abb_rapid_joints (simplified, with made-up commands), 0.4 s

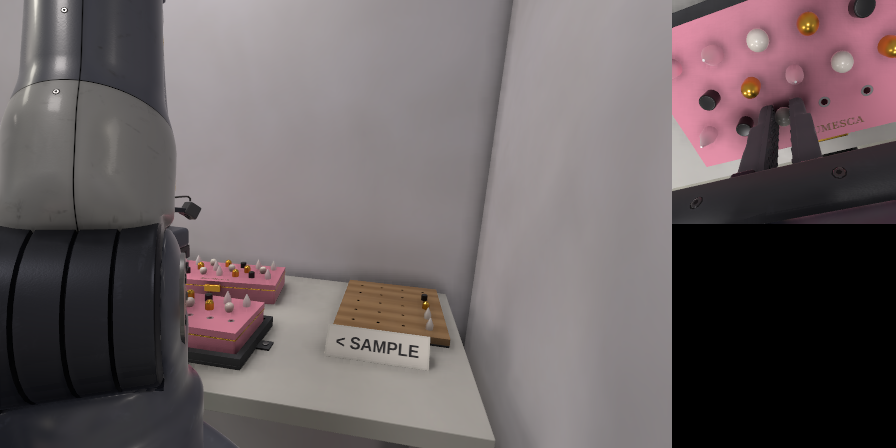R joints -54 25 111 0 44 30, 262 275 922, 0 1 -100, 40 -92 0, 13. Torso joints 507. Base. Camera -51 -260 1174, 83 52 -19, 54 -84 6
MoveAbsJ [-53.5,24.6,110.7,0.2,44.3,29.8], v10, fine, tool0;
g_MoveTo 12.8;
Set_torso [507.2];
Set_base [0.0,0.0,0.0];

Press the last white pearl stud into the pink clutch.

MoveAbsJ [-53.5,24.8,110.7,0.0,44.2,30.0], v10, fine, tool0;
g_MoveTo 27.8;
Set_base [0.1,0.0,0.0];
